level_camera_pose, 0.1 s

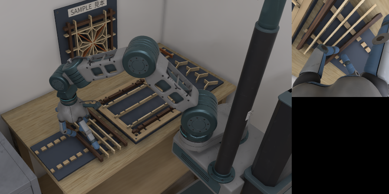R -222 901 866, 7 100 6, -73 9 -68, 15, tips 0 -18 158, 129 0 133, 0 16 158, -129 0 133. Base. Camera 1759, 3 64 77, 100 -5 0
R445725466507600506427509432015t500500500i500500500m500500500r500500500 B500500500

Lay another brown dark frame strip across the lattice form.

R444726467506600506427509432015
